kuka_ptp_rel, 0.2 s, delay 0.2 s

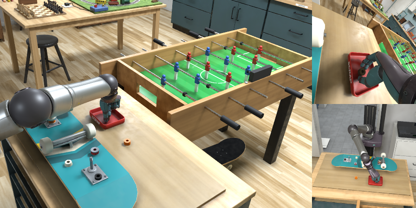R joints 23 64 58 65 -28 44 -41, 695 146 31, 0 0 -100, 54 84 0, 29, tips 15 23 124, 24 68 125, 6 67 125, -10 42 57, -22 41 52. Torso joints 579. Camera 196 -854 774, 51 69 -52, 82 -57 6

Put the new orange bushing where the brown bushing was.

PTP_REL {A1 0.08, A2 -0.70, A3 0.28, A4 -0.16, A5 0.28, A6 0.73, A7 0.17}
GRIP(31.3)
SET_ring({ring_x 0.0, ring_y 0.5, ring_z 1.3})
